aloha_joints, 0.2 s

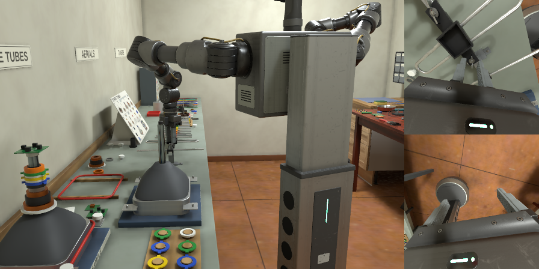R joints 136 52 -129 132 -72 20 156, 398 -357 313, 0 -1 -100, 11 -99 1, 110. L joints 98 33 -125 93 -59 5 -100, 545 302 110, 0 0 -100, -93 -37 0, 26. Torso joints 758. Base. Camera -1028 754 516, 91 -35 -23, -36 -93 -2
[1.710, 0.579, -2.182, 1.616, -1.037, 0.094, -1.741, 0.24, 2.378, 0.911, -2.250, 2.298, -1.265, 0.341, 2.731, 1.00, 0.758, 0.000, 0.000, 0.000]

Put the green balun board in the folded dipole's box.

[1.764, 0.688, -2.178, 1.745, -1.075, 0.069, -1.678, 0.21, 2.379, 0.908, -2.248, 2.302, -1.265, 0.342, 2.738, 1.00, 0.758, 0.000, 0.000, 0.000]
